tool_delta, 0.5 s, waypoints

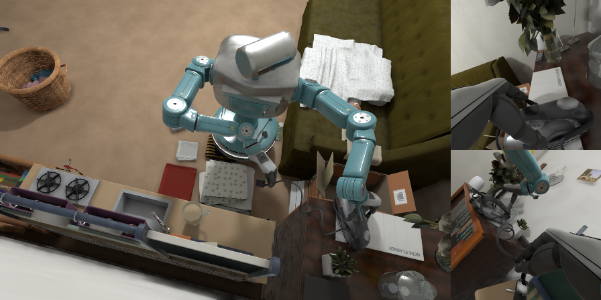R 228 970 361, 26 84 -47, 41 -54 -73, 1, tips 17 37 126, 23 53 126, 5 52 124. L 537 919 229, 9 96 -26, -94 0 -33, 84, tips 15 4 125, 21 -93 128, 5 -97 125. Camera 1798, 5 89 46, 100 -5 0

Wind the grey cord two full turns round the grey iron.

R500500499501499500499t502534485i496476489m500496498 L503500492489499537499t500500500i501495498m500500500
